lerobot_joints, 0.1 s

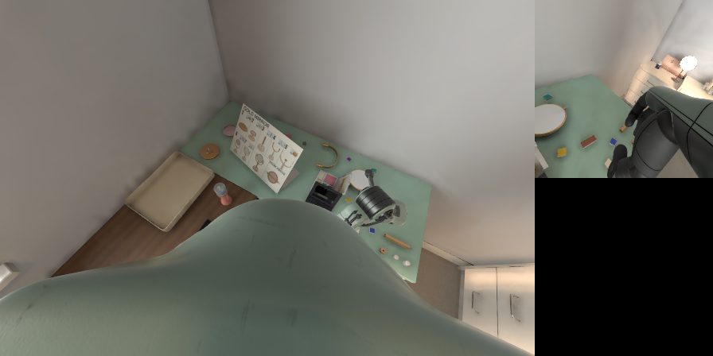R joints 48 3 132 -16 -97 41, 374 -366 255, 25 0 -97, -2 -100 0, 22, tips 22 27 129, 22 84 130, 8 52 90, -13 48 80. Torso joints 711. Base. Camera 94 10 913, 47 7 -88, 15 -99 0
{"j1.pos": 47.7, "j2.pos": 2.5, "j3.pos": 131.8, "j4.pos": -15.7, "j5.pos": -97.5, "j6.pos": 40.9, "grip.pos": 19, "thumb_x.pos": 22.4, "thumb_y.pos": 27.2, "thumb_z.pos": 128.8, "index_x.pos": 22.4, "index_y.pos": 84.4, "index_z.pos": 130.5, "middle_x.pos": 8.0, "middle_y.pos": 52.2, "middle_z.pos": 89.6, "ring_x.pos": -13.4, "ring_y.pos": 48.4, "ring_z.pos": 80.1, "t1.pos": 711.3, "forward.pos": 0.0, "left.pos": 0.0, "turn_left.pos": 0.0}

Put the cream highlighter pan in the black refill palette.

{"j1.pos": 49.8, "j2.pos": -1.0, "j3.pos": 134.8, "j4.pos": -18.7, "j5.pos": -97.3, "j6.pos": 46.6, "grip.pos": 17, "thumb_x.pos": 22.4, "thumb_y.pos": 28.2, "thumb_z.pos": 128.8, "index_x.pos": 22.5, "index_y.pos": 83.4, "index_z.pos": 130.5, "middle_x.pos": 8.0, "middle_y.pos": 53.2, "middle_z.pos": 89.6, "ring_x.pos": -13.4, "ring_y.pos": 48.4, "ring_z.pos": 79.1, "t1.pos": 711.3, "forward.pos": 0.0, "left.pos": 0.0, "turn_left.pos": 0.0}
